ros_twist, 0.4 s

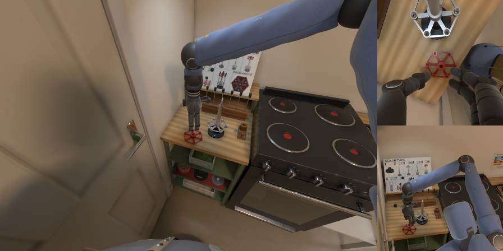R 687 68 109, -1 -1 -100, -97 -22 1, 42, tips 0 -33 177, 15 32 178, -15 31 178. Base. Camera 137 9 655, 69 10 -71, 15 -99 0

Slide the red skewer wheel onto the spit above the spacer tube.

twist: {linear: {x: 0.001, y: 0.000, z: -0.073}, angular: {x: 0.00, y: 0.00, z: -0.03}}
gripper: {position: 0.042}
thumb: {thumb_x: 0.000, thumb_y: 0.000, thumb_z: 0.000}
index: {index_x: 0.000, index_y: 0.000, index_z: 0.000}
middle: {middle_x: 0.000, middle_y: 0.000, middle_z: 0.000}
cmd_vel: {linear: {x: 0.000, y: 0.000}, angular: {z: 0.000}}
